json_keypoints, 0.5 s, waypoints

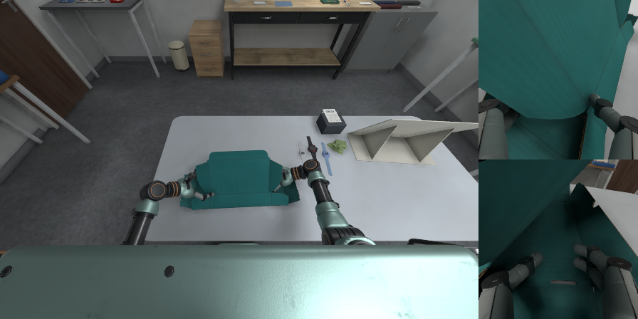R 455 -114 21, 0 87 -49, 98 9 16, 45, tips 0 -32 145, 12 30 147, -12 31 147. L 418 149 59, 40 -63 -66, -85 -53 -2, 84, tips 0 53 144, 12 -47 147, -12 -48 147. Base. Head 0 57. Camera 118 0 741, 54 0 -84, 0 -100 0
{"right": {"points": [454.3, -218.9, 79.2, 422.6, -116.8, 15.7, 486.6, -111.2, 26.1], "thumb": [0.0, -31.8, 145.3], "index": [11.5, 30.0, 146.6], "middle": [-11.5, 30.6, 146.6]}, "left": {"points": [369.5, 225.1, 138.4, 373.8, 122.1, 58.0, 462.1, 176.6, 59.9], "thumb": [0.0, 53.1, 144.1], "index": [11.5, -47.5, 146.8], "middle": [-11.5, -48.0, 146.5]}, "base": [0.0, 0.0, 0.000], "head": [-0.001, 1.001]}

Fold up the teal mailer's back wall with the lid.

{"right": {"points": [449.4, -216.0, 72.5, 414.4, -115.3, 5.8, 488.2, -109.3, 18.4], "thumb": [0.0, -42.0, 147.3], "index": [11.5, 30.8, 146.7], "middle": [-11.5, 30.3, 146.8]}, "left": {"points": [311.6, 238.4, 134.4, 315.5, 136.0, 52.0, 406.9, 193.0, 56.0], "thumb": [0.0, 53.9, 146.9], "index": [11.5, -56.5, 146.8], "middle": [-11.5, -57.0, 146.5]}, "base": [0.1, 0.1, 0.000]}
